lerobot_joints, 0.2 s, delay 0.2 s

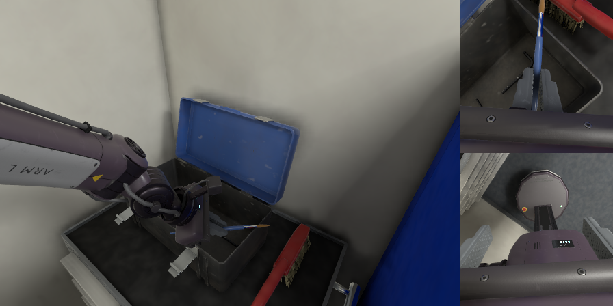R joints 163 6 -125 81 77 108 -50, 307 36 455, 0 0 -100, 0 -100 0, 110. L joints 144 -4 131 119 35 -6 -30, 496 489 142, 58 23 -78, -5 -95 -32, 8. Torso joints 779. Camera 460 125 556, 13 85 -51, 99 -15 0
{"right_j1.pos": 163.0, "right_j2.pos": 6.2, "right_j3.pos": -125.0, "right_j4.pos": 80.9, "right_j5.pos": 77.2, "right_j6.pos": 107.9, "right_j7.pos": -50.2, "right_grip.pos": 100, "left_j1.pos": 143.7, "left_j2.pos": -4.3, "left_j3.pos": 130.5, "left_j4.pos": 118.7, "left_j5.pos": 35.2, "left_j6.pos": -6.4, "left_j7.pos": -29.7, "left_grip.pos": 7, "t1.pos": 779.3}

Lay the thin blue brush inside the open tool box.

{"right_j1.pos": 162.9, "right_j2.pos": 6.1, "right_j3.pos": -125.0, "right_j4.pos": 80.8, "right_j5.pos": 77.1, "right_j6.pos": 107.9, "right_j7.pos": -50.2, "right_grip.pos": 100, "left_j1.pos": 145.8, "left_j2.pos": 6.9, "left_j3.pos": 122.1, "left_j4.pos": 109.1, "left_j5.pos": 49.1, "left_j6.pos": 7.8, "left_j7.pos": -43.2, "left_grip.pos": 4, "t1.pos": 779.2}
